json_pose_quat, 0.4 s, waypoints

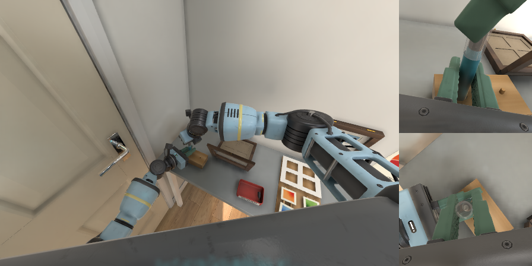R 556 -19 136, 39 21 -90, 47 -88 0, 17. L 560 -32 69, 60 -78 -18, -79 -61 2, 16. Base. Head -8 45. Camera 116 -11 629, 70 -10 -71, -14 -99 0
{"right": {"position": [0.556, -0.019, 0.136], "rotation": [0.054, -0.945, -0.236, -0.219], "gripper": 0.017}, "left": {"position": [0.560, -0.032, 0.069], "rotation": [0.286, 0.693, -0.334, 0.572], "gripper": 0.016}, "base": [0.000, 0.000, 0.000], "head": [-0.139, 0.785]}

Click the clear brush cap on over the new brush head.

{"right": {"position": [0.556, -0.019, 0.134], "rotation": [0.057, -0.947, -0.236, -0.212], "gripper": 0.036}, "left": {"position": [0.560, -0.031, 0.066], "rotation": [0.286, 0.692, -0.334, 0.572], "gripper": 0.036}}
